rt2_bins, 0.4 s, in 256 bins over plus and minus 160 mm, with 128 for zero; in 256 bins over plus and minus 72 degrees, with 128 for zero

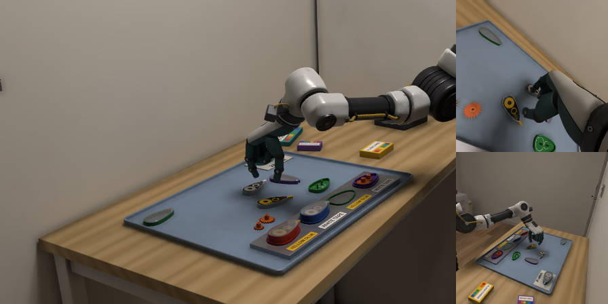R 489 -472 66, -1 1 -100, 37 -93 -1, 25, tips 15 19 125, 15 74 125, 7 43 75, -10 40 66, -22 39 60. Base. Camera 1170 617 546, -45 -84 -31, -86 50 -8

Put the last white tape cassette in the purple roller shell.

0 128 85 123 128 128 129 189 128 128 128 128 128 128 128 128 128 128 128 128 128 128 128 128 128 128
